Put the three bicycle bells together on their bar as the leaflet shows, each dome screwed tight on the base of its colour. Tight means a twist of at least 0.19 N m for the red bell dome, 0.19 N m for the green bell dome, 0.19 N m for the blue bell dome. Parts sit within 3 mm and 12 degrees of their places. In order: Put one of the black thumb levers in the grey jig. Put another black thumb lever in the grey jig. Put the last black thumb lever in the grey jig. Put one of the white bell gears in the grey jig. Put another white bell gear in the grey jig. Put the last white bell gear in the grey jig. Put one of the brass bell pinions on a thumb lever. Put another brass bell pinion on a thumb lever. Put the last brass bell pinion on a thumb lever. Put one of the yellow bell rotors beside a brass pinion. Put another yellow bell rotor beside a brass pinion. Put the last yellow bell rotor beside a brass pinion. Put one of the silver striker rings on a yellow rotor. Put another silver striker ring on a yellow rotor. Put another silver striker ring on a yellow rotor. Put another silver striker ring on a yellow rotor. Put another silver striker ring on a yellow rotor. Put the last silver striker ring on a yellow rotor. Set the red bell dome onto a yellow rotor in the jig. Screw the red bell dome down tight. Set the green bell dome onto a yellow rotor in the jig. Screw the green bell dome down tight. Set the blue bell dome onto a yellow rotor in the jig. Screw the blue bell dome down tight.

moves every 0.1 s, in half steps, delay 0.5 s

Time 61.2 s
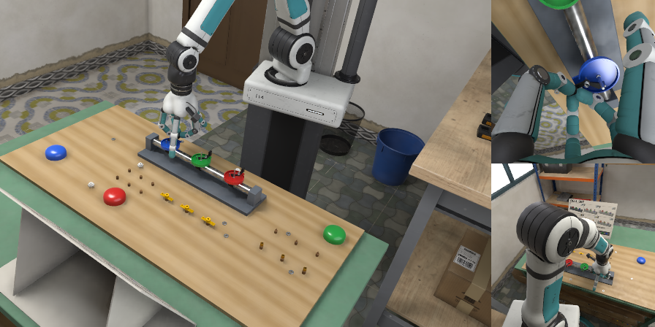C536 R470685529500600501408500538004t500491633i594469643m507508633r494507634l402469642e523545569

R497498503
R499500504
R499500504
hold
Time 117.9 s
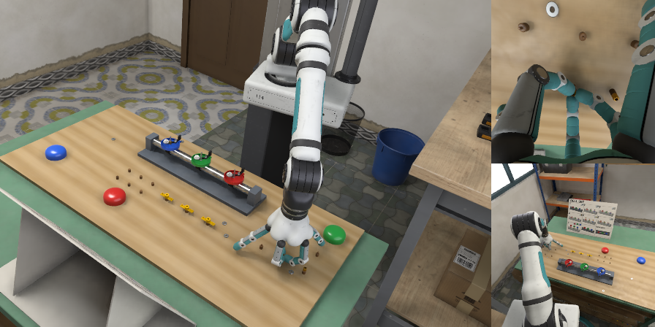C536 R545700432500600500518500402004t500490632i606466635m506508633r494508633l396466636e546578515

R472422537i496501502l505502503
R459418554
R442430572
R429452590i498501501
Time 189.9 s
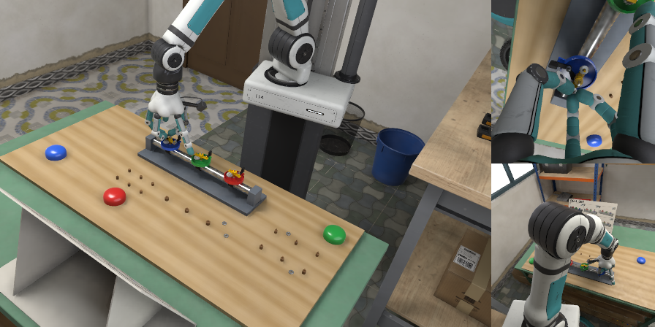C536 R461683523500600500412500452007t500489632i602467639m507509632r493509633l406470643e518548566

hold
R503498500t500503499m498497498l500500499
R503498503
hold
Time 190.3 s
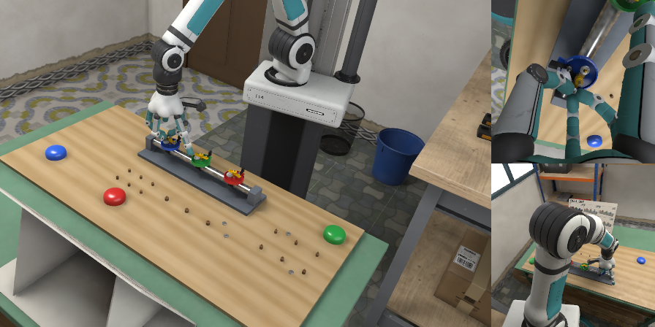C536 R461683523500600500412500452007t500489632i602467639m507509632r493509633l406470643e518548566

R502500504
hold
R499500504
hold
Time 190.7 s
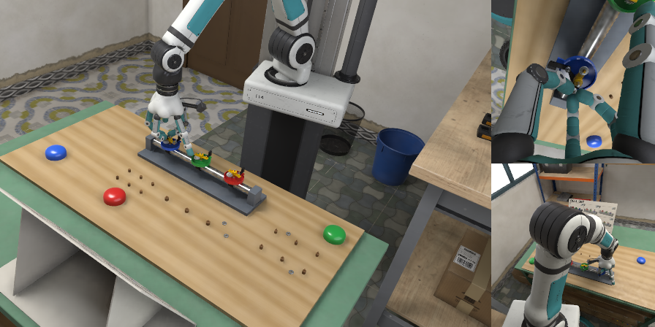C536 R461683523500600500412500452007t500489633i602467639m507509633r493509633l407470643e518548566

R497498500
R500498500
R503500500
hold
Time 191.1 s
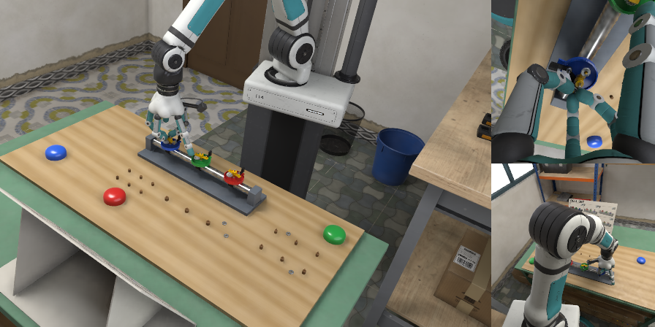C536 R461683523500600500412500452007t500489633i602467639m507508633r493509633l406470643e518548566

hold
hold
hold
hold
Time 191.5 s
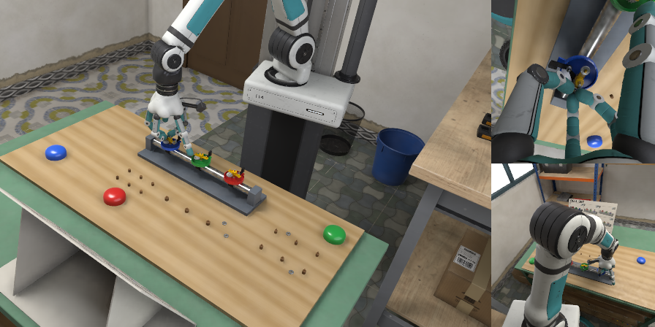C536 R461683523500600500412500452007t500489633i602467639m507508633r493509633l406470642e518548566

R499500501
Rt500504497m497498498r503498498l500500501
hold
hold
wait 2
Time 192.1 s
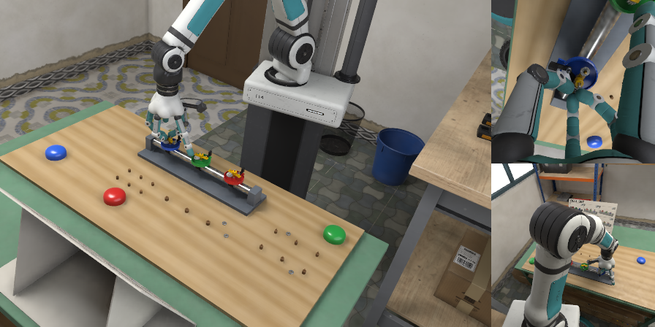C536 R461684523500600500412500452007t500489633i602467639m507508633r493509633l406470642e518548565

R499500501
R499502501
hold
R500500503
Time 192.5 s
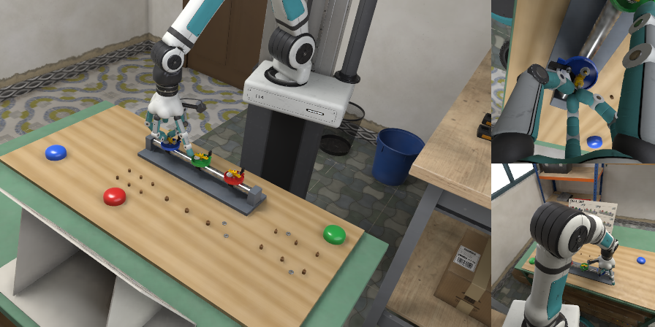C536 R461684523500600500412500452007t500489633i602467639m507509633r493509633l406470643e517548565

hold
hold
Rt500502498m498498498r502499498
Rt500501499m499499499r501499499
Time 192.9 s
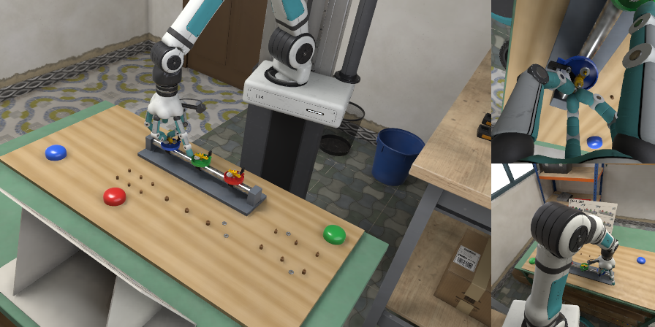C536 R460684523500600500412500452007t500489633i602467639m507509633r493509633l406470643e517548565

Rt500499500m500501500r500501500
Rr499501500
Rt500498500m501501500
Rt500497500i503499498m502502500r498502500l495498497
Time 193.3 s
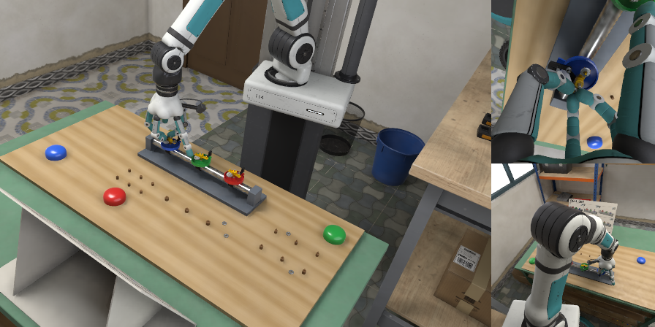C536 R460684523500600500412500452007t500489633i602467639m507509633r493509633l406470643e517548565

Rt500497500i507498494m501502500l488496492
Ri506498495m501502500l485495490
hold
R500492500l492497493
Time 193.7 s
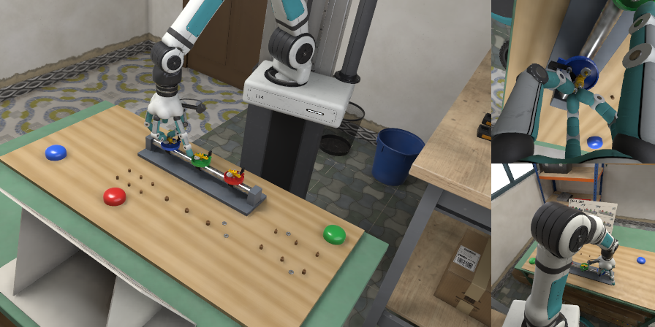C536 R460684523500600500412500452009t500488633i602467639m508510633r492510633l406470643e517548565

R501484499i504499497
R506476497i504499497
R509474490500496500500i504499497l496499496
R521482471500486500500i504498496
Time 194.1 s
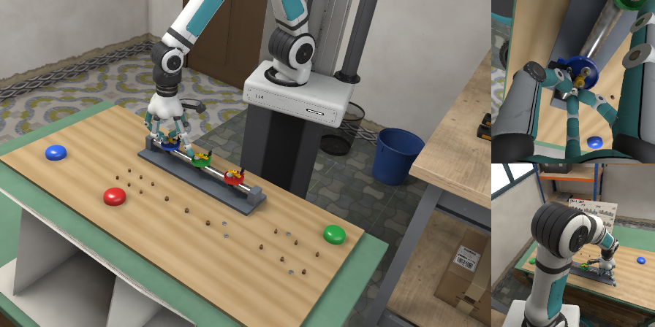C536 R460684523500600500412500452014t500485633i606466636m509512633r491512633l392465634e517548565

R536492452500478500500
R555498428500470500500i503499497l498499498
R567500409500462500500
R576500396499458499500
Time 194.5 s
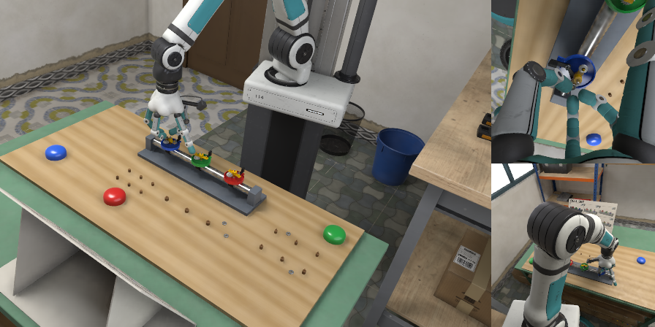C536 R461680522500600500413500451014t500485633i609465633m509512633r491512633l390464632e520547566

R579498390499456499500l496499496
R581500390499454499500
R581504390499452499500
R580516392499454499500l497499498
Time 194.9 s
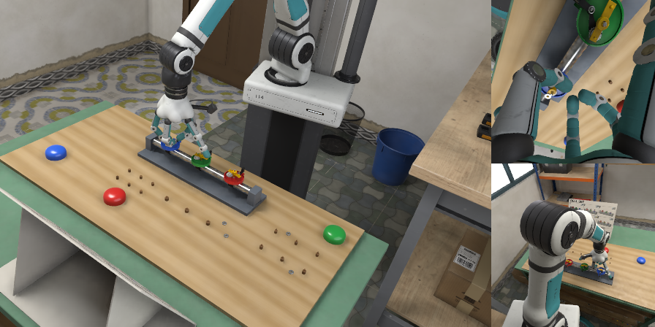C536 R472679507500600501426500433014t500485633i612464630m509512633r491512633l391464632e523547561

R576530396499456499500
R564546412499462499500l497499497
R551554430497470500500l498499498
R533546452497480500500
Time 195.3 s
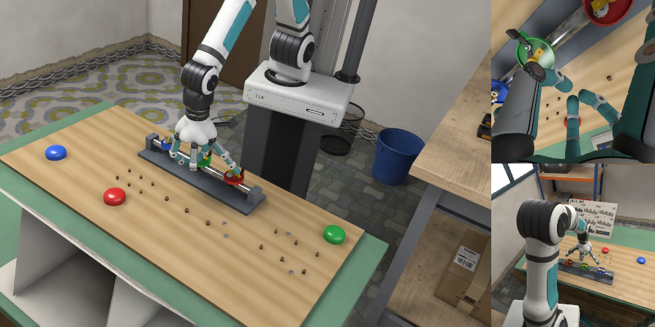C536 R489680483500600501452501412014t500485633i613464629m509512633r491512633l390464632e527551550

R518528471499488499500
R508512488
hold
R499498501497500500500
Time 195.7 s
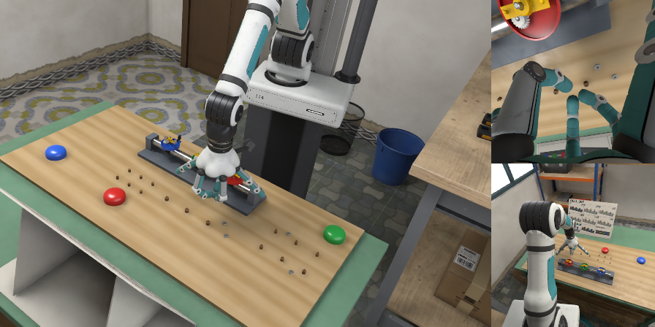C536 R503689463499600501478501402014t500485633i613464629m509512633r491512633l387463629e529559536

R497498503
hold
hold
hold
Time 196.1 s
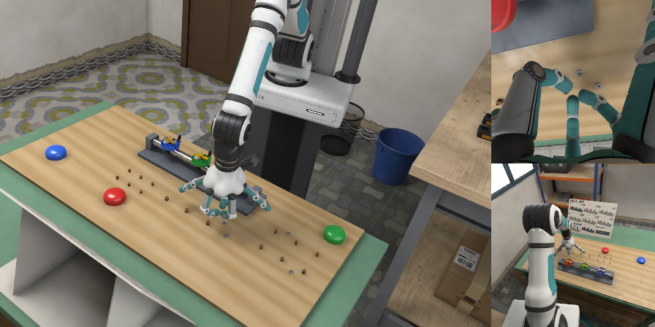C536 R506693459500600501484501401014t500485633i613464629m509512633r491512633l387463629e529562531

hold
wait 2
R501500501t500497500m501502500r499503500
R504504501t500496500m502503500
R510512501
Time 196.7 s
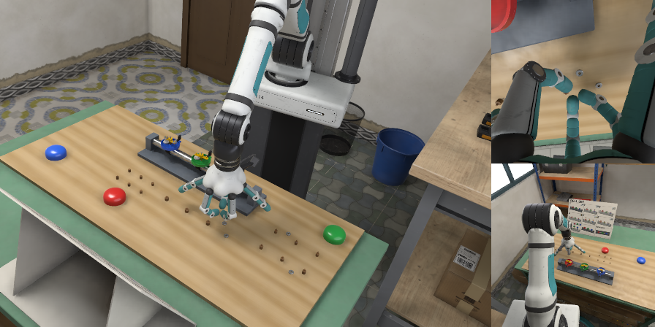C536 R505693459500600500484500401014t500485633i613464629m509512633r491512633l387463629e529562532

R513518501
R511524499
R507528501
R503528500r499500499
R500522500
R500514503
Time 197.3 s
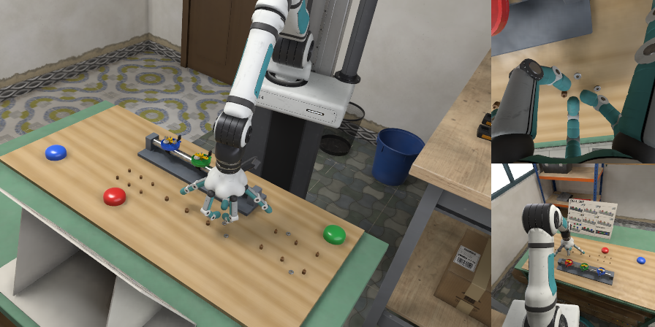C536 R507696459500600500484500401020t500481633i613464629m511515633r490515633l387463629e530563530

R500508503
hold
hold
Rt500502500m499499500r501499500
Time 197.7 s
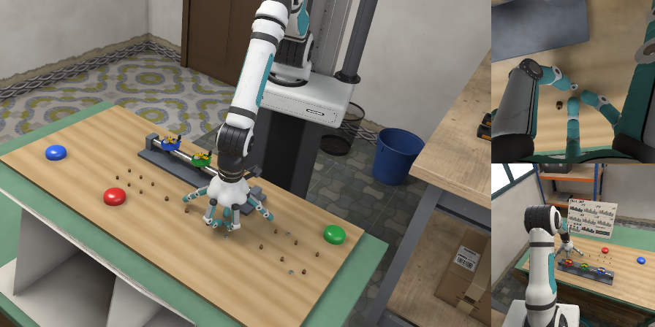C536 R508702458500600500484500401021t500481633i613464629m511515633r489514633l387463629e529566527

Rt500505500m497496500r503496500
hold
Rt500505500m497496500r503496500
Rt500505500m497496500r503496500
Rt500505500m497496500r503496500
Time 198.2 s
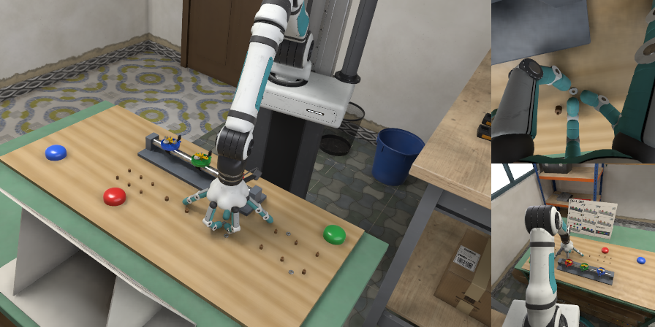C536 R508703459500600500484500401021t500481633i613464629m511515633r489514632l387463629e529567527

Rt500505500m497496500r503496500
Rt500501499m499499499r501499499
Rt500503497i498500502m498498497r502498497l502501502
Rt500504496i494502505m497497496r503497496l506502505
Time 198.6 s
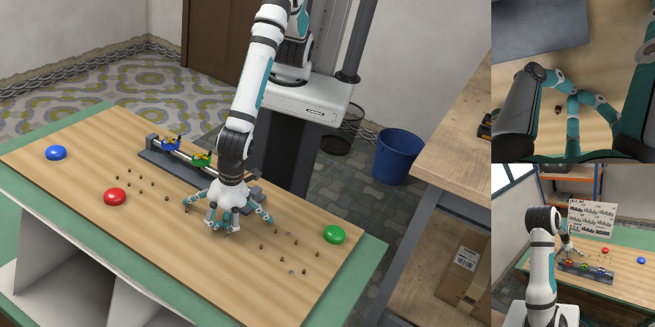C536 R508703458500600500484500401009t500488633i613464629m508510633r492510633l387463629e529567527

Rl506502505
Ri494502505m498497498l506502505
Ri494502505l506502505
Ri494502505l506502505
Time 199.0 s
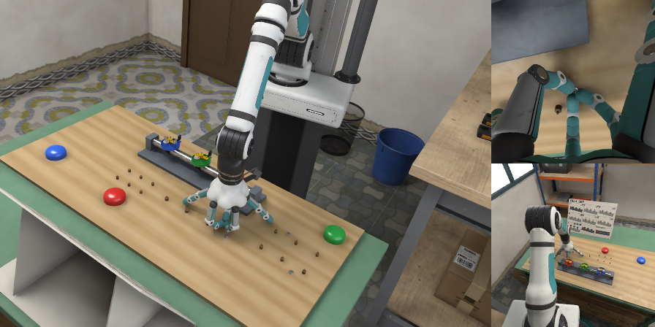C536 R508702458500600500484500401007t500489633i613463629m507509633r493509633l387463629e529567527

hold
R497500503i494502505r502497498l506502505
R497490506
R495476509500502500500
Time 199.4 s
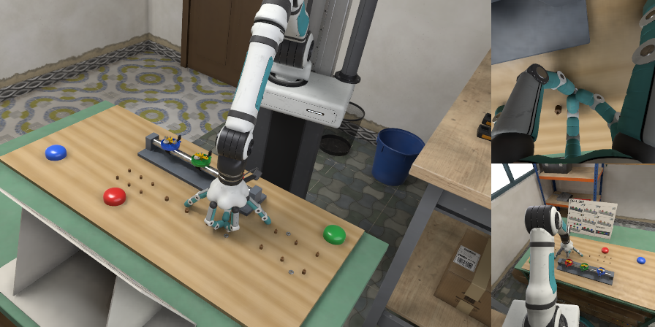C536 R508702459500600500484500401007t500489633i607465634m507509633r493509633l393465634e529567527

R490452523500512500500t500503498i497501502m497498497l502501502
R479430541499522499500
R469416564499532499500
R459414584500544500500
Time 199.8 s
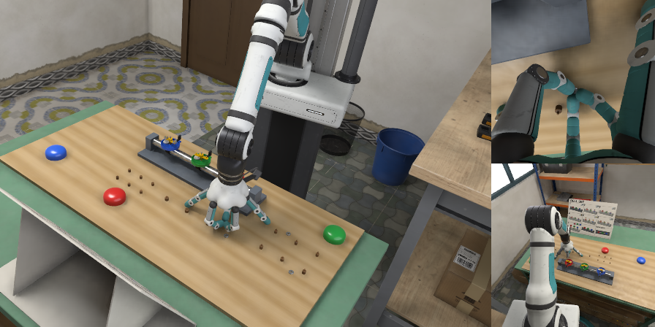C536 R508702459500600500484500401007t500489633i605466636m508509633r493509633l396466637e529566527

R449430600500554500500
R444450612501558499500
R443474613503560500500
R444490609503558500500
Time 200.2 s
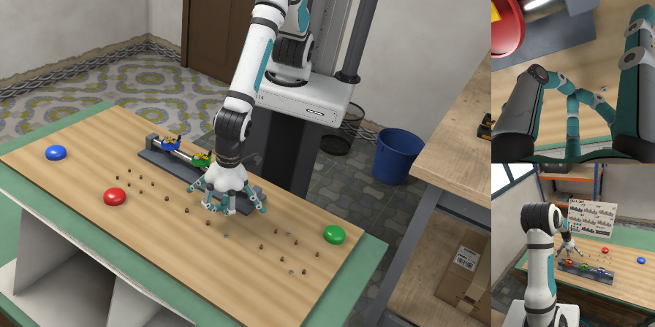C536 R504689467500600499469499405007t500489633i599468641m507509633r493509633l399468639e530557538

R452498594503550500500
R462498577501540501500
R476500553501526501500
R486500533501516501500
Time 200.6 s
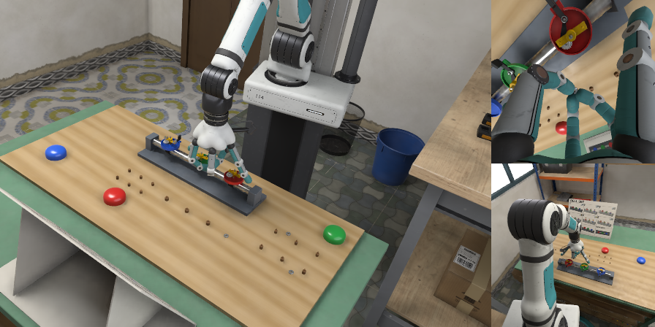C536 R493677489500600499433499426007t500489633i598468641m507509633r493509633l399468640e530547556

hold
R499498504500502500500
R499498501
hold
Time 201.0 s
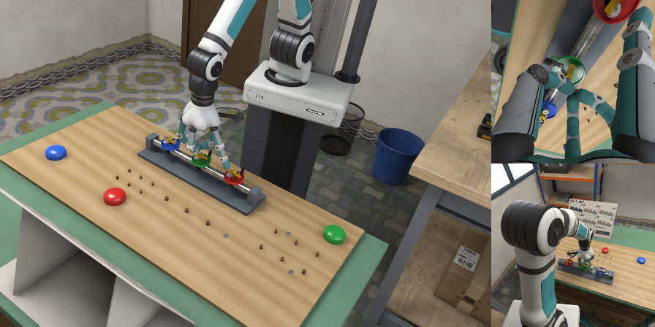C536 R485677506500600499414500449007t500489633i598468641m507509633r493509633l399468640e530544565

hold
R500504500
R500510500
R499516499
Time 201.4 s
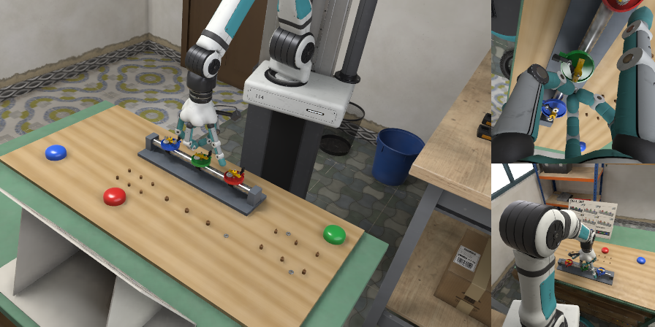C536 R484677507500600500412500452007t500489633i598468641m507509633r493509633l399468640e530544565

R500520500
R500518500
R499512501m496498498
R499508501
R500504503
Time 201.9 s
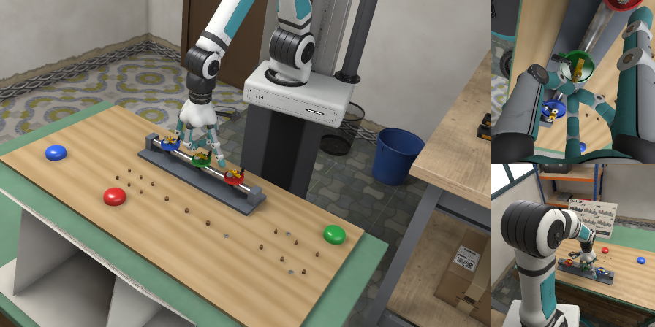C536 R484679507500600500412500452007t500489633i598468641m507509633r493509633l399468640e529545564

R500502503m498497497r503497497
R499500504
R499500501
hold
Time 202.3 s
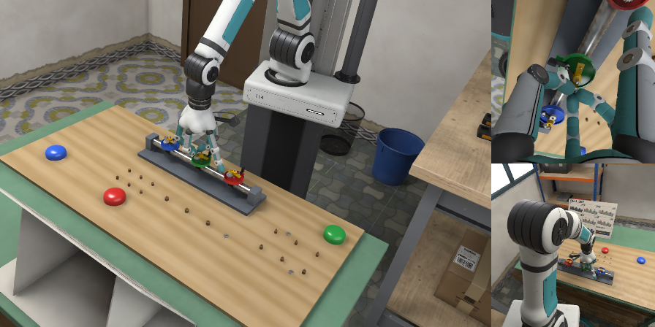C536 R484683507500600500412500452007t500489633i598468641m507509633r493509633l399468640e527546562

R500498500
R503498500
hold
R503500503
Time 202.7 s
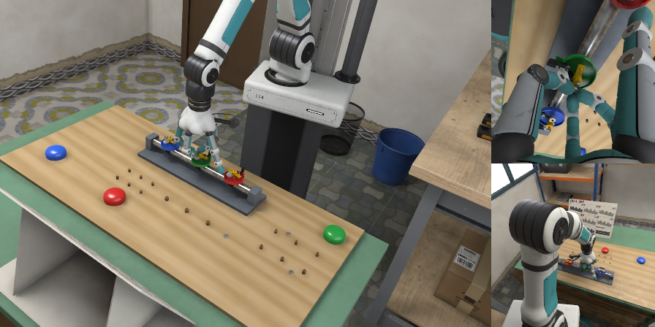C536 R484683507500600500412500452006t500489633i598468641m507509633r493509633l399468640e527546562

R502500504
hold
R499498504
R496498504
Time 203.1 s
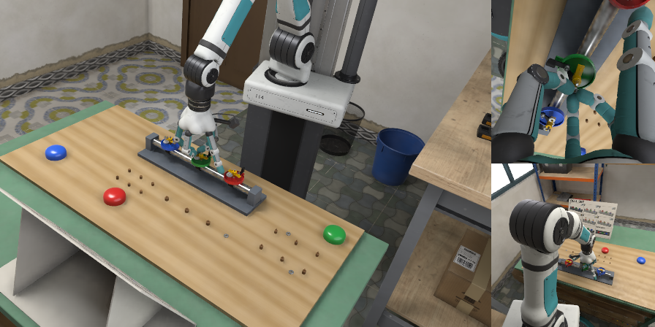C536 R484683506500600500412500452006t500489633i598468641m507509633r493509633l399468640e527546561

hold
hold
R500500500
Rm497498498r502498498
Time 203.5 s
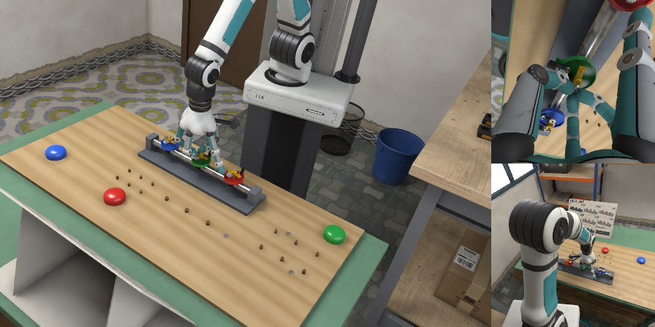C536 R484684507500600500412500452006t500489633i598468641m507509633r493509633l399468640e527546562

hold
hold
R502500504
R503502506
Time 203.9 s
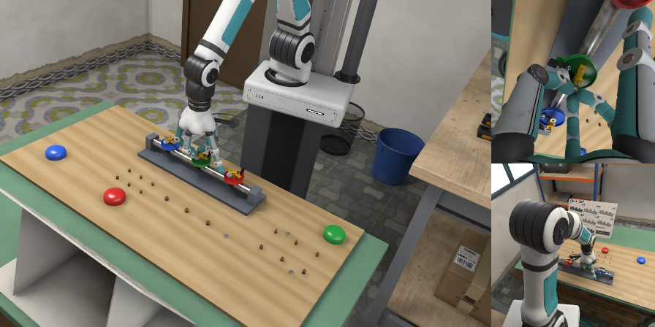C536 R484683507500600500412500452006t500489633i598468641m507509633r493509633l399468640e527546562

hold
hold
hold
hold
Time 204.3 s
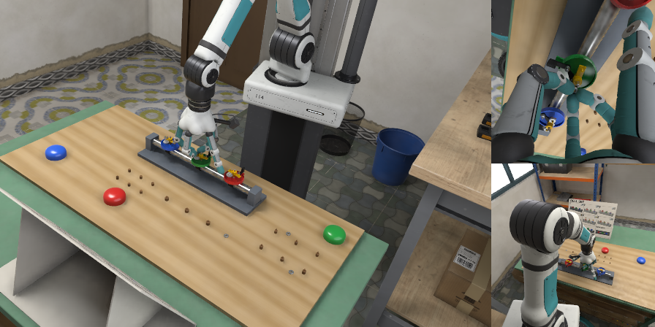C536 R484684507500600500412500452007t500489633i598468641m507509633r493509633l399468640e527546561

Ri503499498l499499499
Rt500501499i501500499m499499499r501499499l499500500
Rt500499500i501500500m500501500r500501500
Rm501501500r499501500
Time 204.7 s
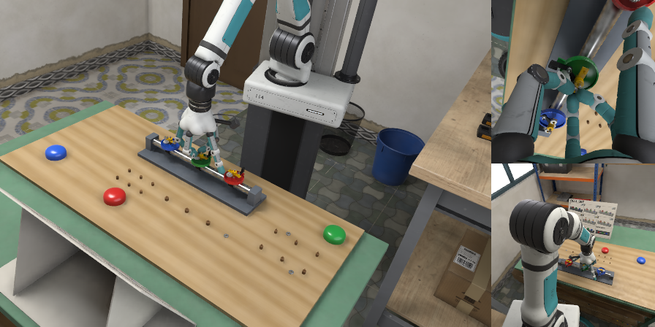C536 R484684507500600500412500452007t500489633i598468641m507509633r493509633l399468640e527546562

Rt500498500i501500499
Rt500496500i507497495m502503500r498503500l495498496
Ri510496492m501502500l492497493
Ri509497493r499502500l491497492
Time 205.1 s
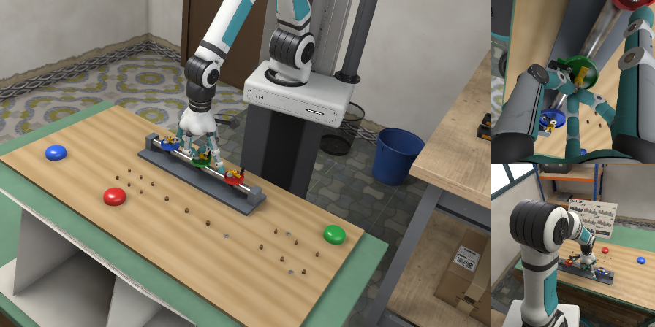C536 R484684507500600500412500452007t500489633i598469641m507509633r493509633l400468640e527546562

R499496501l493497494
R499488501i504499496l495498496
R500478500
R505464491l499500499
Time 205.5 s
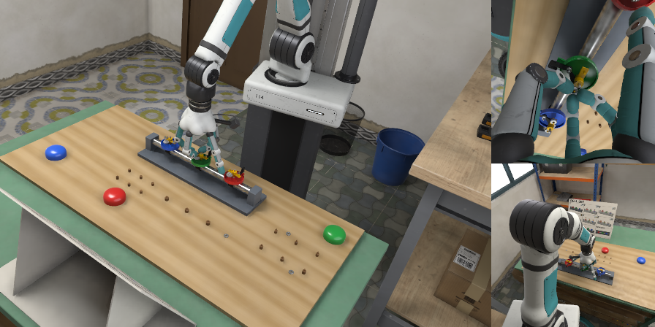C536 R484684507500600500412500452012t500486633i601467639m509511633r492511633l397467637e527546561

R512456478500498500500i504498496
R519464458500496500500i505498496
R528480436500496500500l497499497
R538492413501494499500
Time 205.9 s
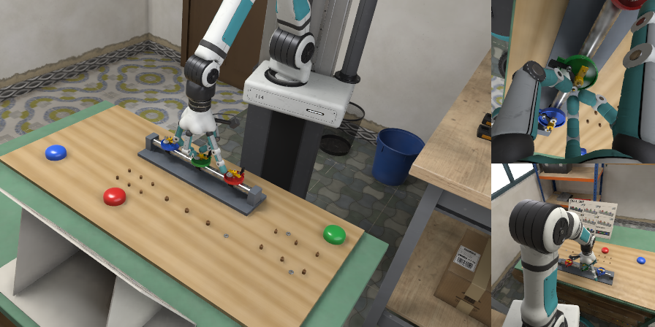C536 R484683507500600500412500452014t500485633i605466636m509512633r491512633l388464630e528545563

R543498396501492499500i504499497
R547506389499492499500i504499496l498499498
R549514387497492500500
R549532387497492500500
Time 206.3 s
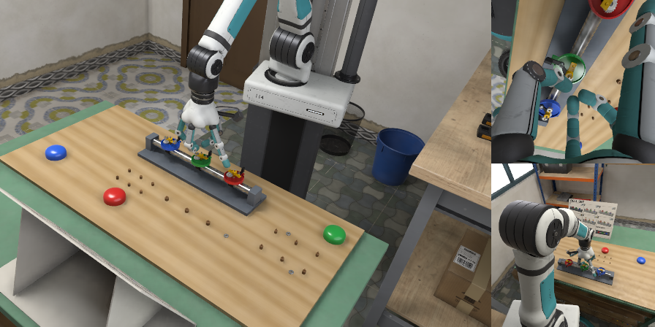C536 R487675500500600500413499450014t500485633i606465635m509512633r491512633l390464632e531545562

R546550393499492499500
R538562408499494499500
R531564425497494500500
R520550451497496500500
